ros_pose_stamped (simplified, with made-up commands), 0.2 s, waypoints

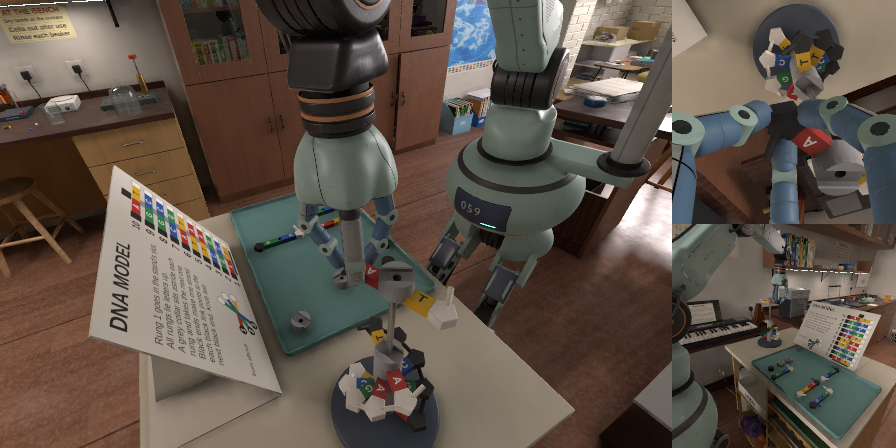R 579 101 277, -2 7 -100, -37 93 7, 19, tips 0 -18 146, 16 9 147, -14 8 146. Base. Camera 754 290 520, -51 -62 -60, -75 66 -5
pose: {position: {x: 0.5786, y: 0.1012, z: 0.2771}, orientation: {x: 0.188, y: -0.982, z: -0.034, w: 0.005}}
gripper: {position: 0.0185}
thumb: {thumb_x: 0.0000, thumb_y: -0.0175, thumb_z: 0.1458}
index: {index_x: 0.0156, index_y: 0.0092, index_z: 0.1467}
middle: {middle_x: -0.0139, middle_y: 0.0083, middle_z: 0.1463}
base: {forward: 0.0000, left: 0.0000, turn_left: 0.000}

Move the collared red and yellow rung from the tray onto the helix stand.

pose: {position: {x: 0.5772, y: 0.0997, z: 0.2695}, orientation: {x: 0.188, y: -0.982, z: -0.035, w: 0.005}}
gripper: {position: 0.0039}
thumb: {thumb_x: 0.0010, thumb_y: -0.0075, thumb_z: 0.1418}
index: {index_x: -0.0024, index_y: -0.0009, index_z: 0.1366}
middle: {middle_x: 0.0024, middle_y: 0.0014, middle_z: 0.1380}
base: {forward: 0.0003, left: -0.0002, turn_left: 0.000}
